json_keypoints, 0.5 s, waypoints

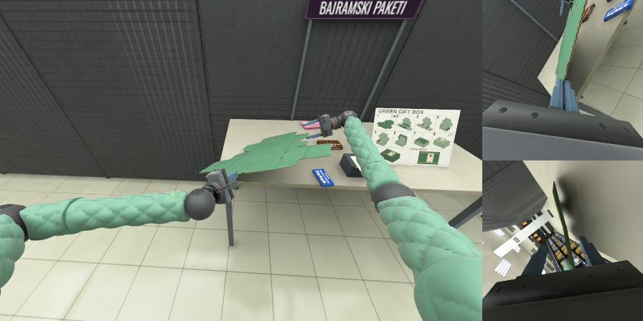R 992 -434 151, 12 93 -36, -40 -29 -87, 63. L 650 -18 171, 83 -50 -26, -43 -26 -86, 2. Base. Camera 151 -9 644, 78 -6 -63, -7 -100 0
{"right": {"points": [978.3, -545.1, 194.0, 1008.8, -422.2, 186.7, 975.6, -445.9, 114.9]}, "left": {"points": [550.9, 41.6, 202.6, 645.2, -21.2, 161.4, 654.9, -15.3, 180.7]}, "base": [0.0, 0.0, 0.000]}

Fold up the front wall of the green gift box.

{"right": {"points": [976.6, -544.6, 182.3, 1004.0, -424.4, 166.7, 978.2, -442.8, 111.1]}, "left": {"points": [550.1, 42.2, 203.0, 644.8, -20.6, 163.1, 653.5, -15.2, 180.3]}}
